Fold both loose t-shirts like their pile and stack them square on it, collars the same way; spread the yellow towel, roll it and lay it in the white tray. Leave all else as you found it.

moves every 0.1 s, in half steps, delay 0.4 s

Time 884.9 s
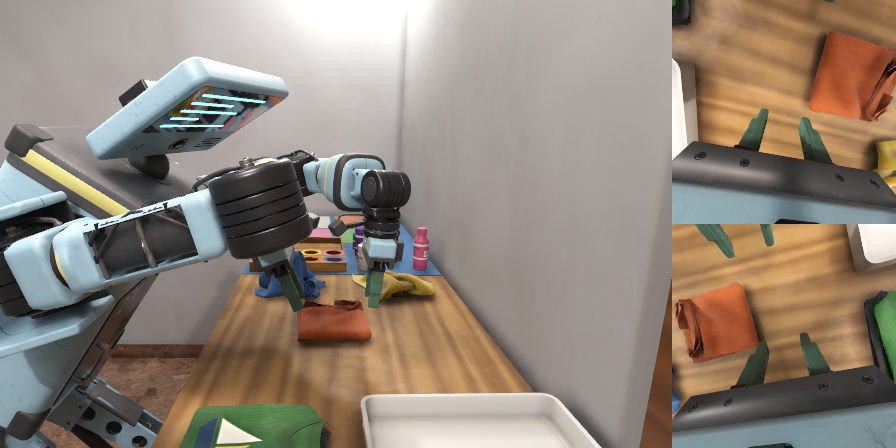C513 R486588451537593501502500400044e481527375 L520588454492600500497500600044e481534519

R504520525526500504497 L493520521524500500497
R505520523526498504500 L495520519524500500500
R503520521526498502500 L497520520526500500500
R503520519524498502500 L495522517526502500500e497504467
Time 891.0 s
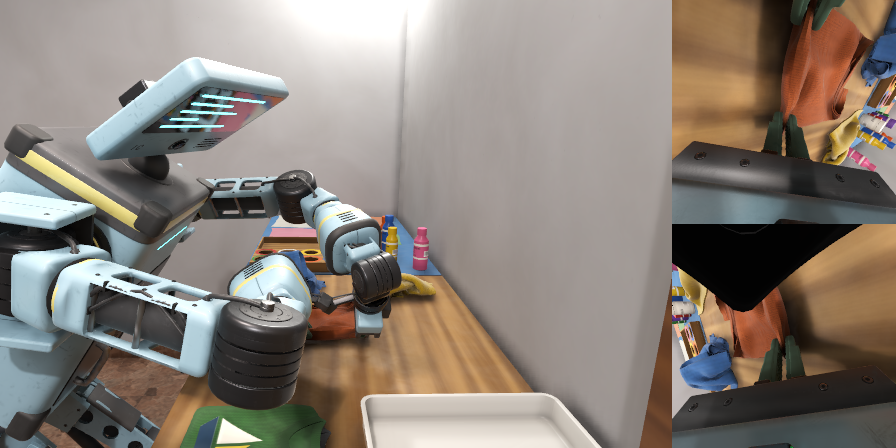C513 R488613473529576558503560420007e482564365 L516613475493580559497440580007e481544504

R499462504488500500500 L501462504490500498500
R500460500488498500500 L500460502490498498500e495470521
R501458496488496500500 L500458500488496500500e493468521
R501456492488494500500 L502456498486494500500
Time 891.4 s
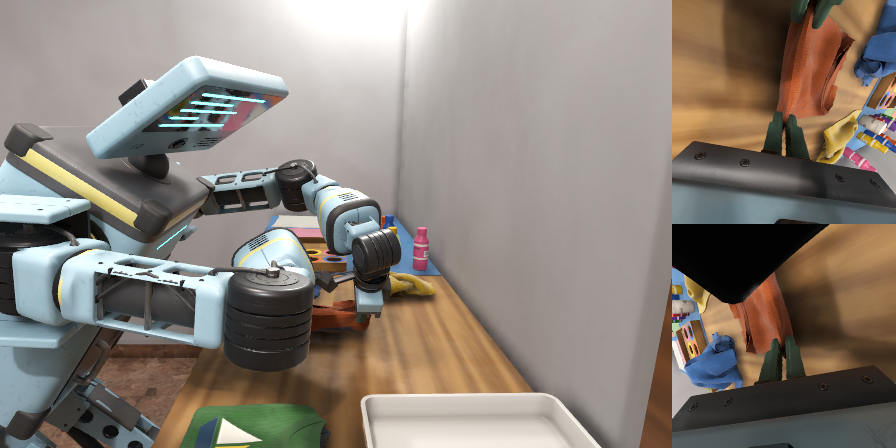C513 R488606475529580553503554416007e484556370 L516605476493584554497446584007e481539511

R501454492488492500500 L502454498486492500500
R502452488486490500500 L503452496486490500500
R502452486486488500500 L503454496486490500500
R502456484486488500500e492456499 L503454496486488500500
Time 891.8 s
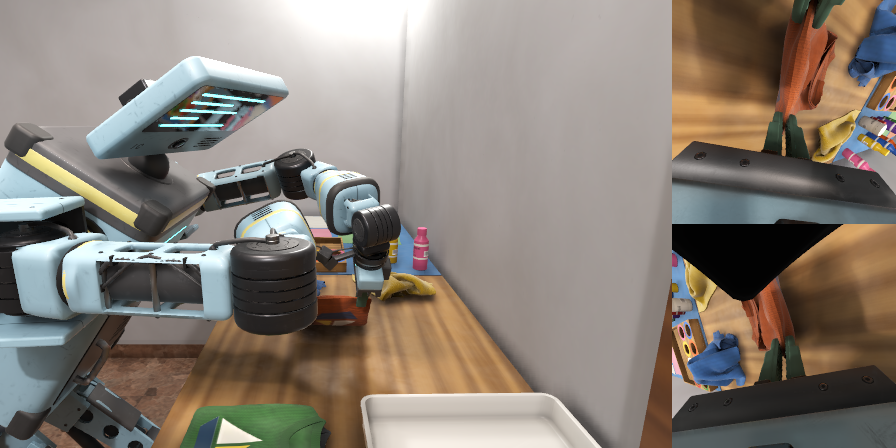C513 R488597475528584546505547412007e485548374 L516596477493588546495453588007e480533516

R505456483486486500500 L505456497486486498500
R505458483486486498500 L503460496488484498500
R505462483488486498500 L503462496488484498500
R505464481490484498500 L503462496490484498500
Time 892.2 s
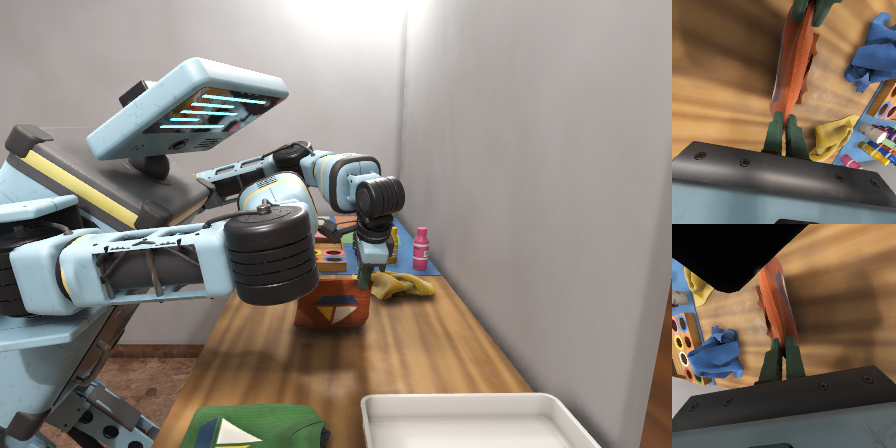C513 R488587473525588539511538408007e484539375 L517586476490593536489463592007e479529521

R505466479490482500500 L502466498490482500500e493482507
R506468475490480500500 L503468496490478500500
R508468473492478499500 L503468496492476499500
R510468471492476499500 L501470494492474499500
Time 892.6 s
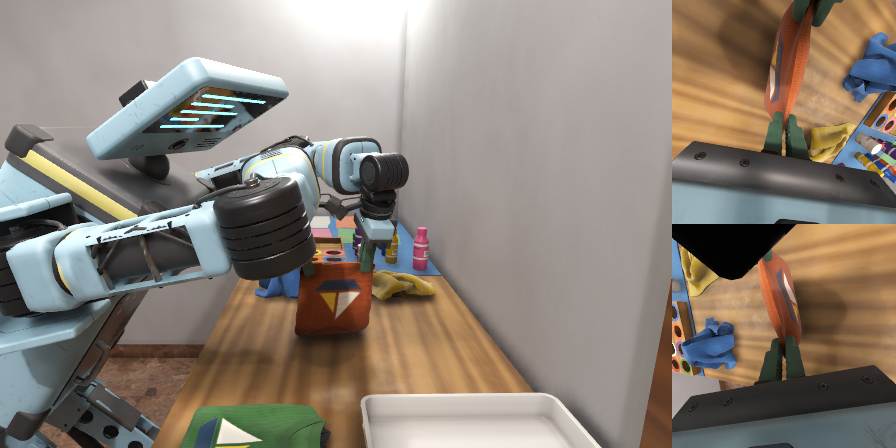C513 R490578469523592533521529407007e482532374 L517577475487596526479472594007e478525524

R510470471492474499500 L499470494492472499500
R511472469492474499500 L499472496492472499500
R511474469494474499500 L499472496492470497500
R512474472494474499500 L497474495492470497500
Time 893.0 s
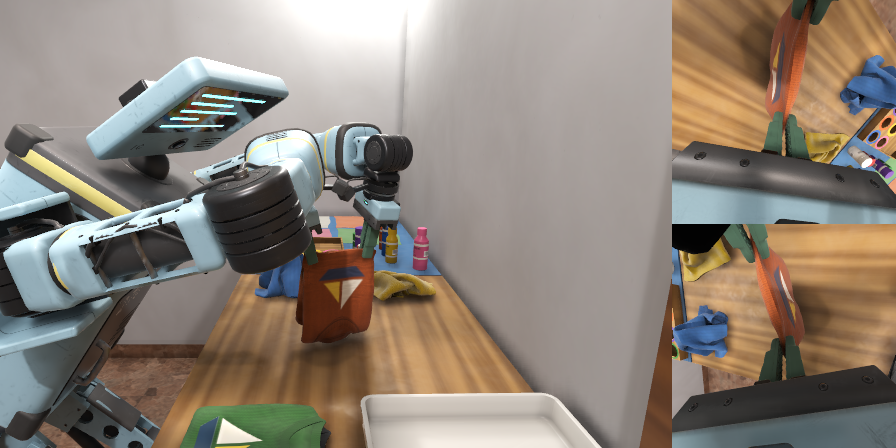C513 R491571464519594530535522409006e481529371 L518570475484597517464478591007e477522525

R512478474492474499500 L495478495494472497500e492484513
R510480475492474497500 L494482497492472497500e491482517
R509484479492476497500 L494484497492474497500
R509486481492480497500 L494486499492476497500
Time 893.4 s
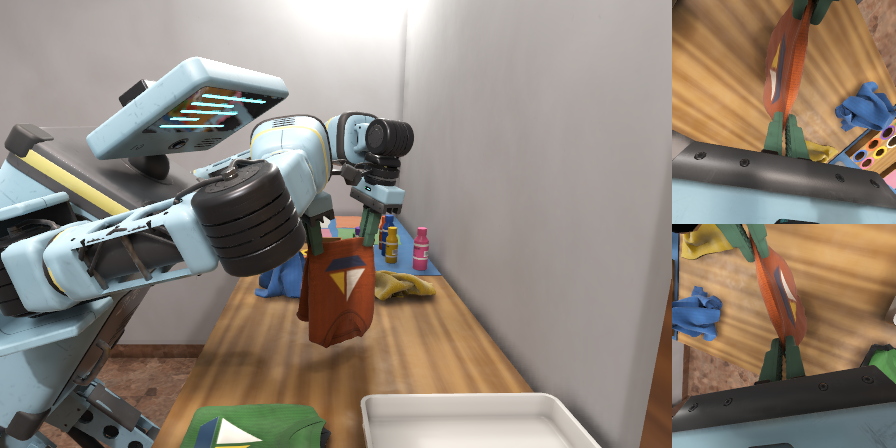C513 R494564458514595529552518417006e479529367 L517564473483598508445484582006e476520527

R509486483492482497500 L494486501493476495500
R508488485493482495500 L492488501493476495500
R506488485493482495500 L490488498493478495500
R506488485493484495500 L492488499493478495500
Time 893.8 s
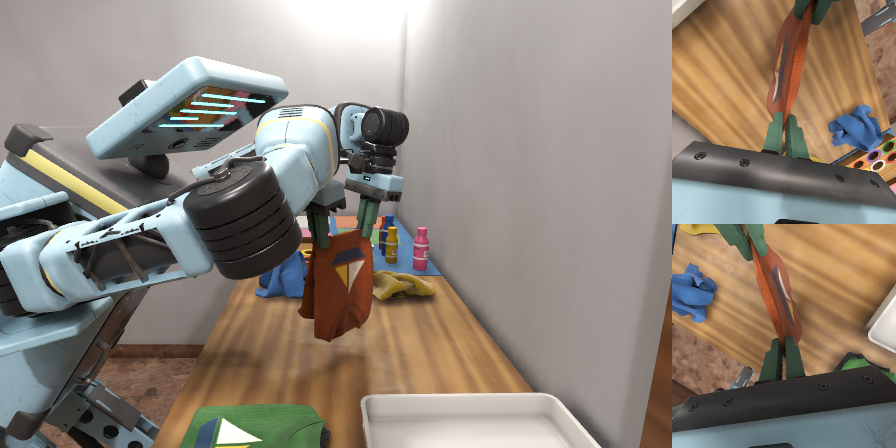C513 R496560452511596526567512427006e478528365 L516559472484599499429489570006e474517530

R508490485492484497500e494488497 L492488499493478493500
R508490489495484495500 L490490500493480493500
R508490489495486495500 L490492500493480493500
R508492489493488495500 L490492500493480493500
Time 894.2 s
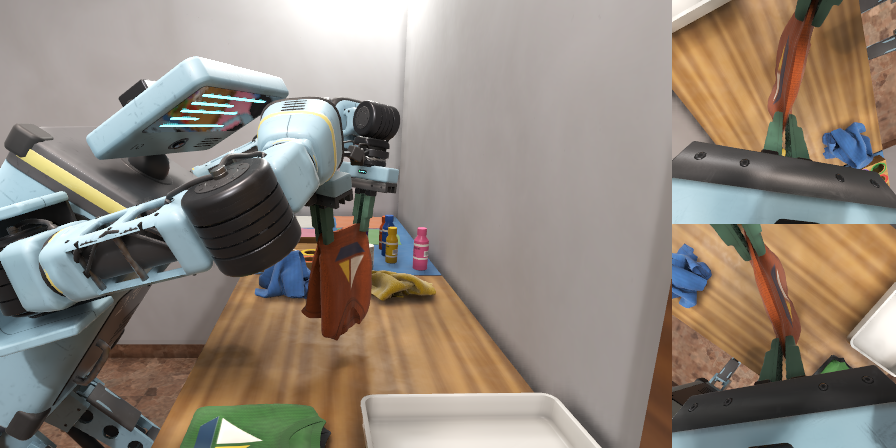C513 R498557449511597523577506437006e478528365 L514557472488599491418495557006e472516536

R508494489493488493500 L490494500495480491500
R505494493495488493500 L490494500495480491500e492502525
R505494493495488493500 L490494500493480491500e492504527
R505496493495490493500 L490498502493482491500e494508527
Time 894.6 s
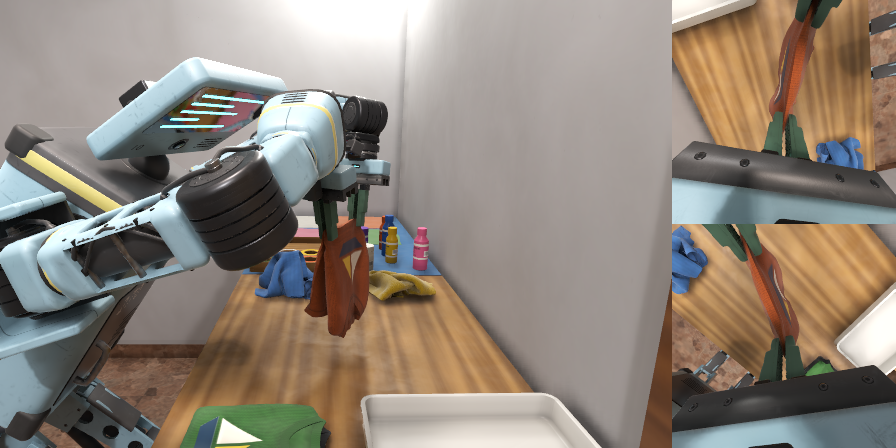C513 R500555446512597520584501446006e477526364 L512554472495599485410502544006e469514542

R505498495495492493500 L488500502495484491500e496512524
R503500496497494495500 L492500501497488495500e500512514
L498500502
hold
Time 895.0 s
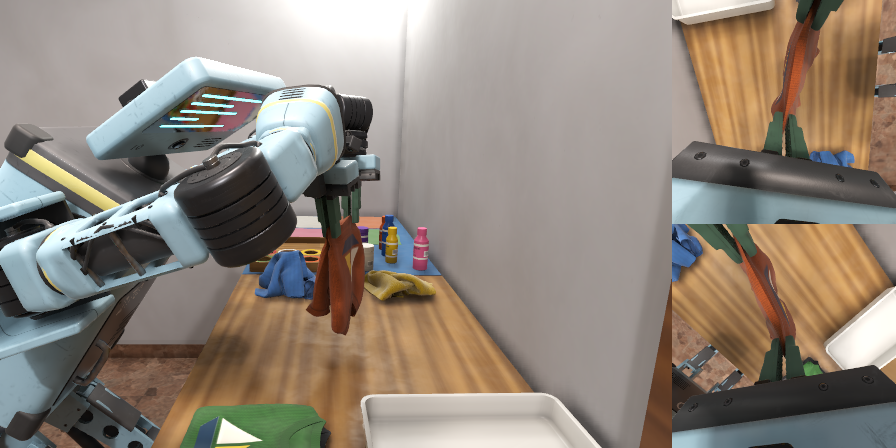C513 R502554445515597517588495453006e477525364 L510553472504598480405510530006e467514547

hold
R500500500
hold
hold
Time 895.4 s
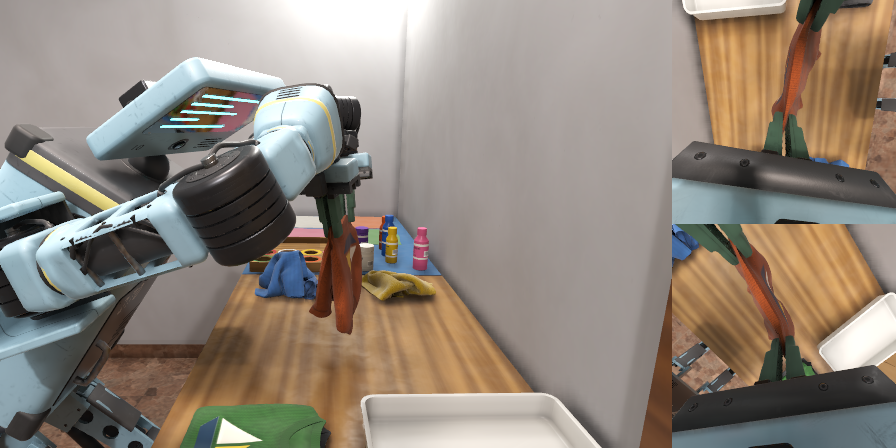C513 R502553444517597516590491458006e477525364 L508553472509597478403514521006e467516551

hold
hold
hold
hold
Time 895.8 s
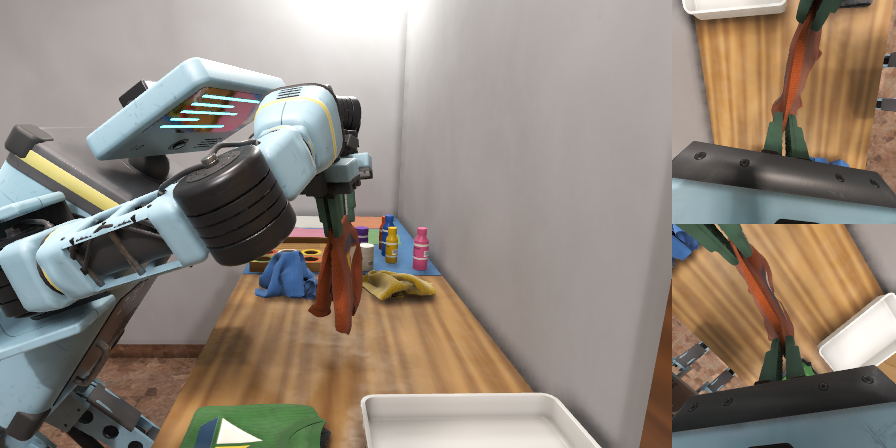C513 R502553444517597516590491458006e477525364 L508553472509597478403514521006e467516551

hold
hold
hold
hold
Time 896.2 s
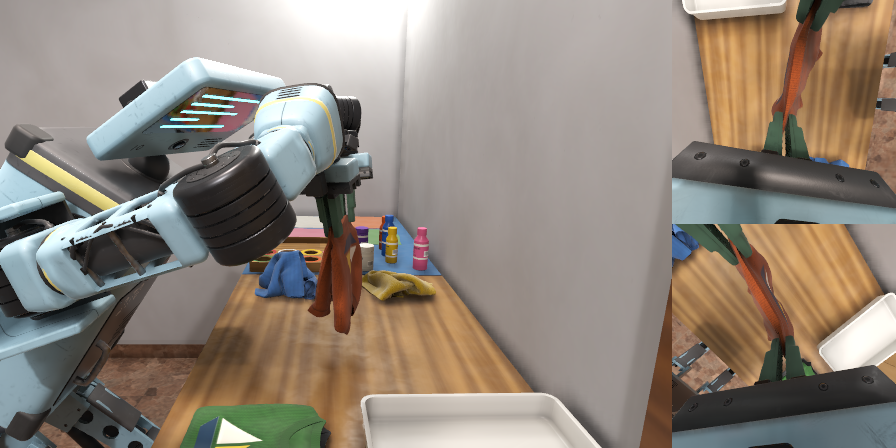C513 R502553444517597516590491458006e477525364 L508553472509597478403514521006e467516551

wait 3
B499497501
B497494503
B495490504
B494486505
B492483506
B491480508
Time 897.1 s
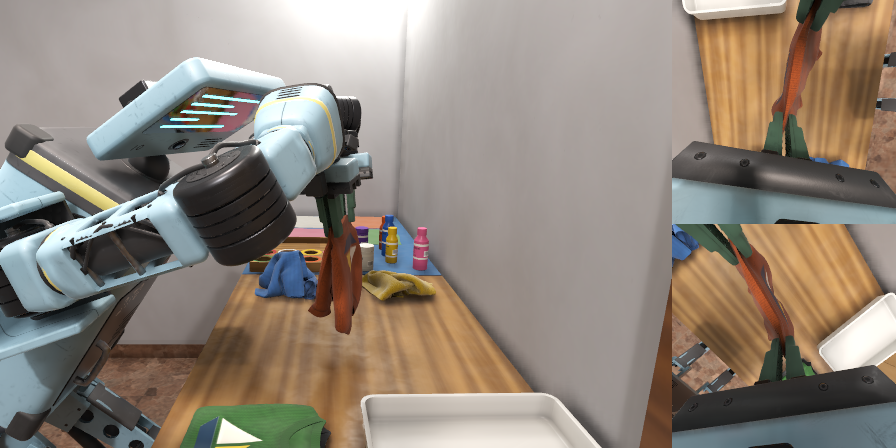C513 R502553444517597516590491458006e477525364 L508553472509597478403514521006e467516550

B490477509
B489474510
B487471511
B486469512
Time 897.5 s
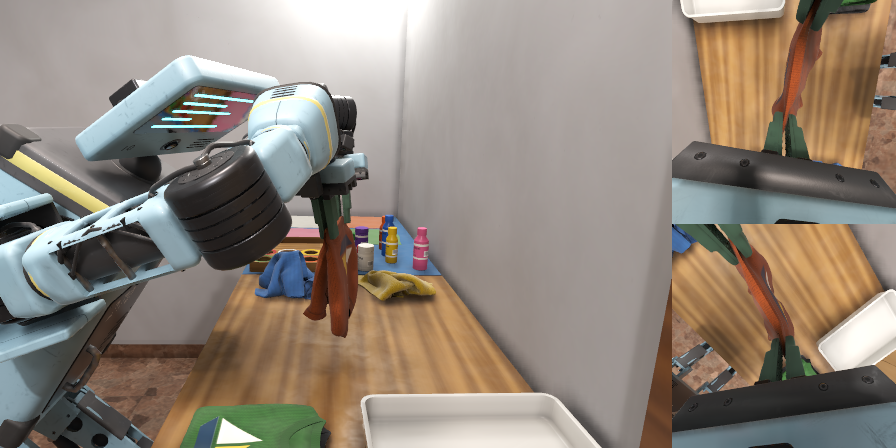C513 R500553440517597516591491459006e476525360 L505553468509597478403514520006e463516546

B485467513
B485465513
B484464514
B484462514
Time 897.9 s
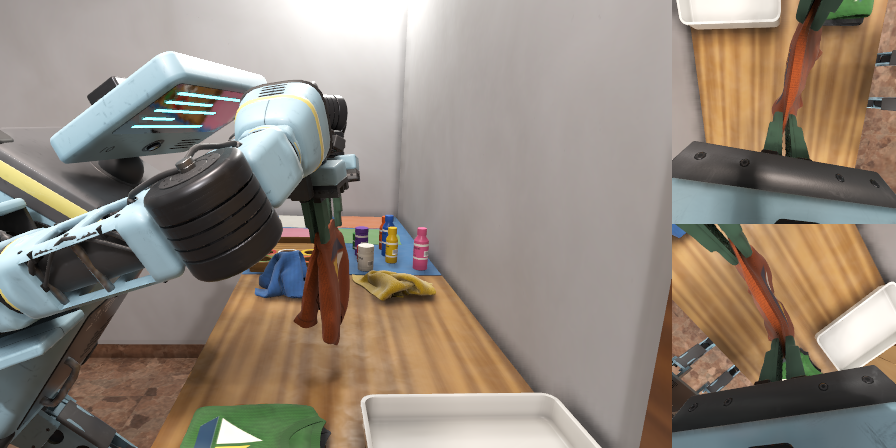C513 R496553433517597517592491462006e474525351 L501553460510597478402514517006e456516537

B483461515
B483461515
B483461515
B483461515
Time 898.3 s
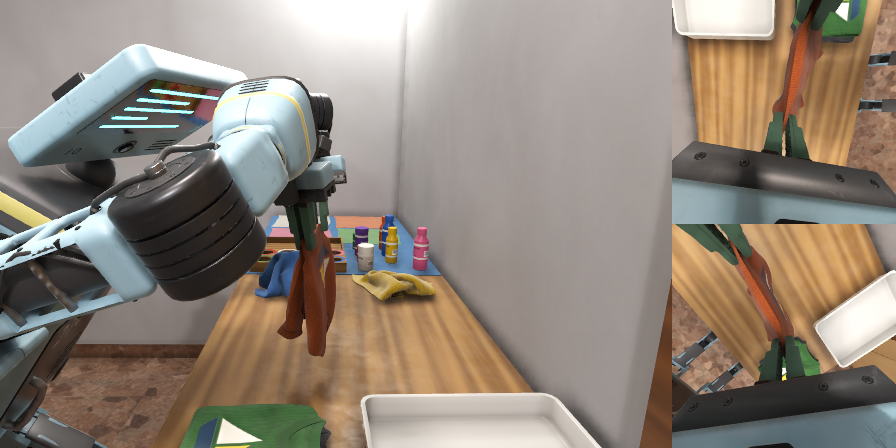C513 R491553422516597517593491466006e472525340 L494553450511597479402514513006e446516525

B483462515
B483462515
B484463514
B485465513
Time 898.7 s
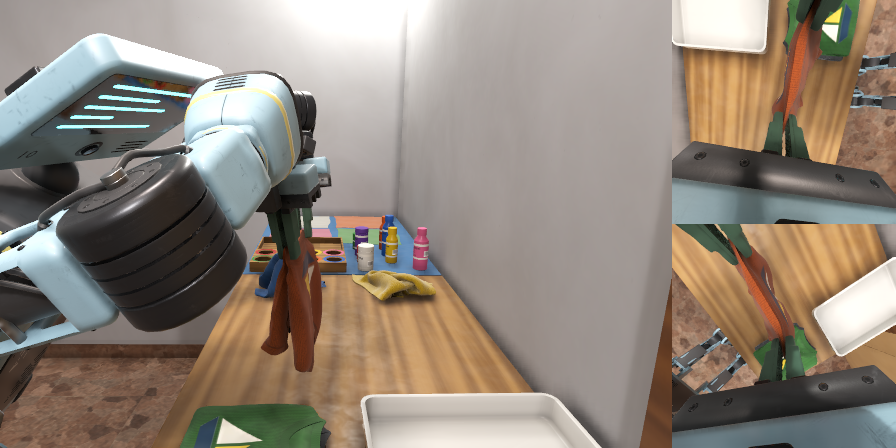C513 R485553409515597518595491470006e470525327 L488553438512597479401514509006e436516510

B485466513
B486468512
B487471512
B488474510
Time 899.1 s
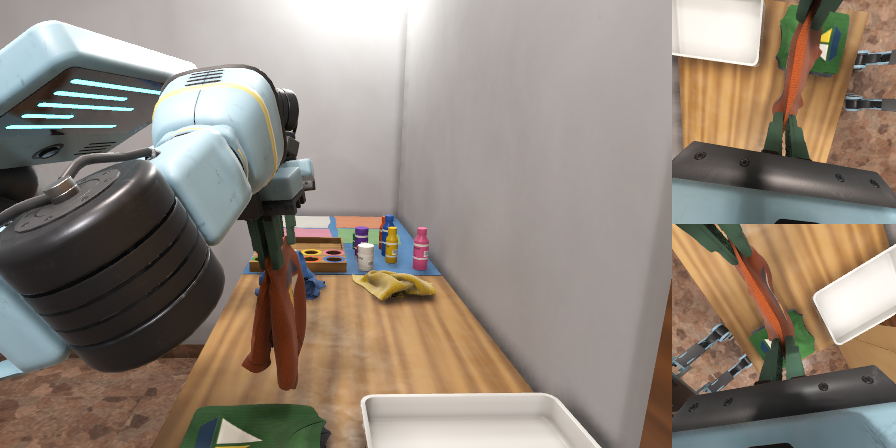C513 R481553397514597519596491474006e469525314 L482553426513597480401514504006e427516496

B489476509
B491478508
B492482507
B493485506
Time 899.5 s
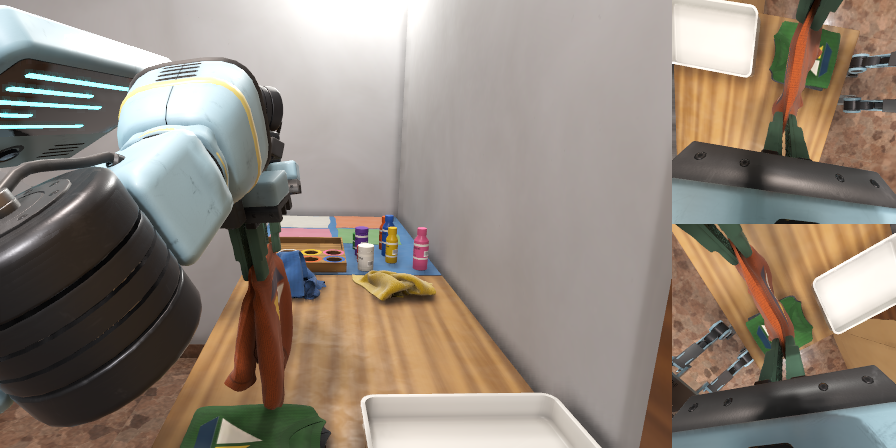C513 R477553387514597519597491478006e469525303 L477553415513597480401514501006e420516483

B495489505
B497492503
hold
hold
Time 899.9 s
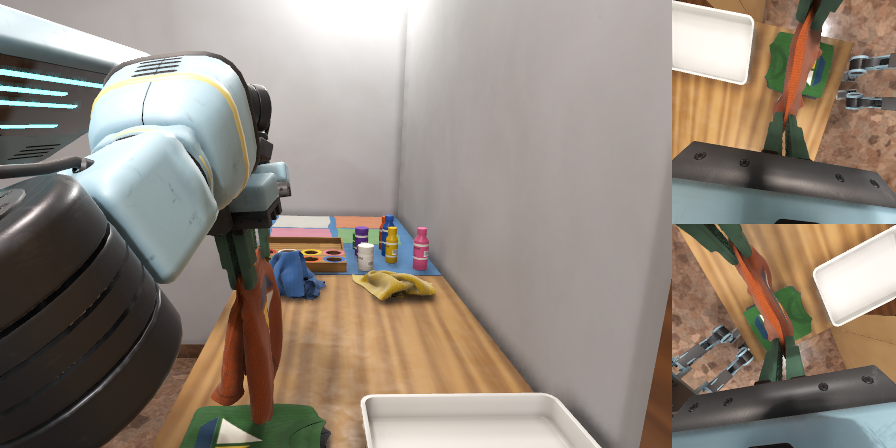C513 R475553379513597520598491480006e469525296 L474553408514597481401514498006e415516475

hold
hold
hold
hold
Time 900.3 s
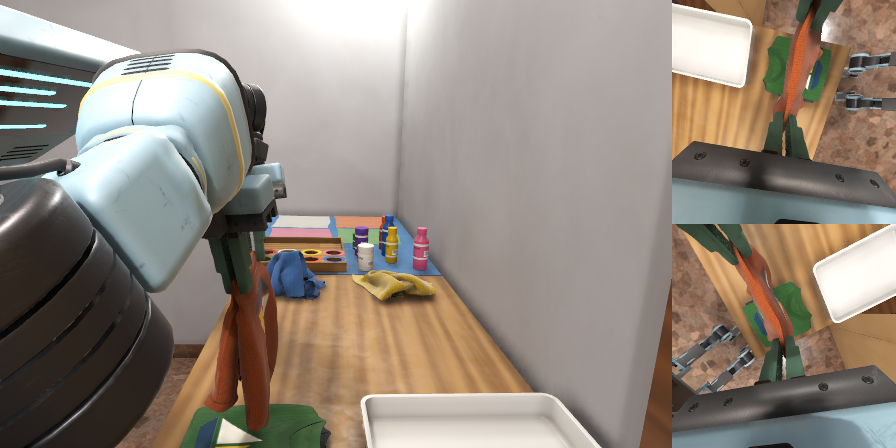C513 R474553377513597520598491481006e469525293 L473553405514597481401514497006e414516471

R500500500 L500500500
hold
hold
hold
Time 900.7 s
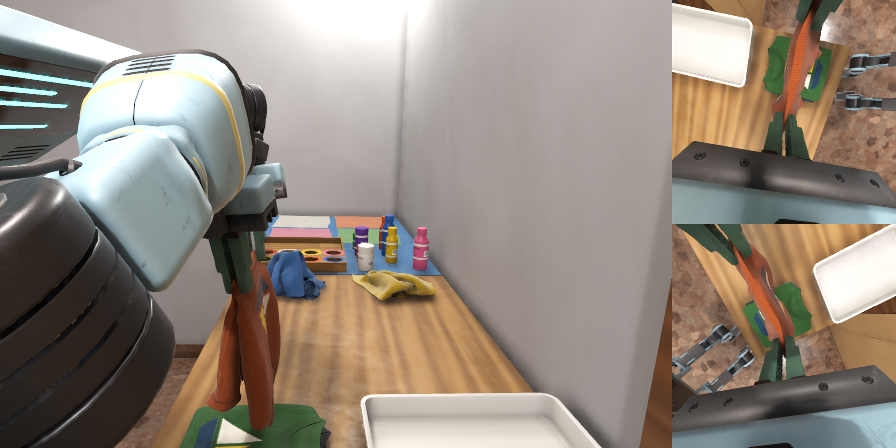C513 R474553377513597520598491481006e469525293 L473553405514597481401514497006e414516472

hold
hold
hold
hold
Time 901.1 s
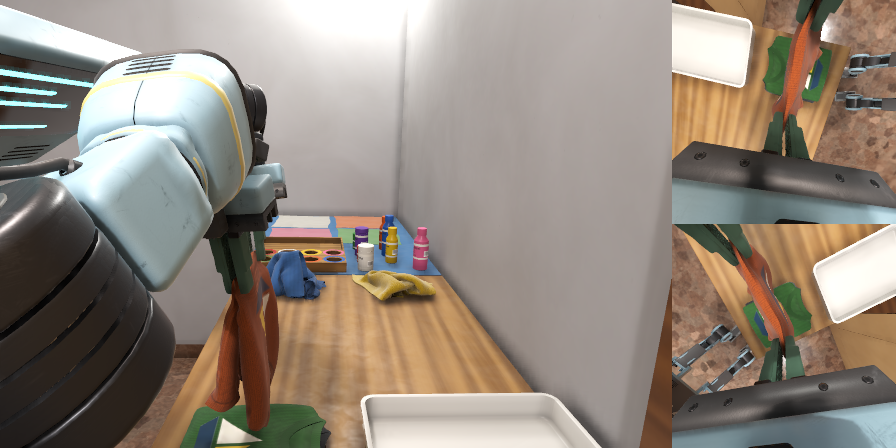C513 R474553377513597520598491481006e469525293 L473553405514597481401514497006e414516472

hold
hold
hold
hold
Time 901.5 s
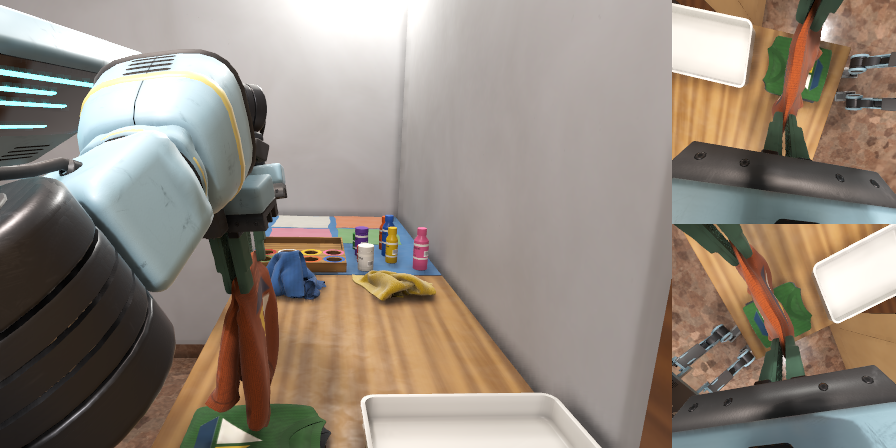C513 R474553377513597520598491481006e469525293 L473553405514597481401514497006e414516471

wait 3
R504500499 L504500501
R521500493500504498500 L521500495500498498500
R541502486501508496500 L540500490501498494500
R549502483501510494500 L548502487501498492500
R549502485501510494500 L550504489501500492500
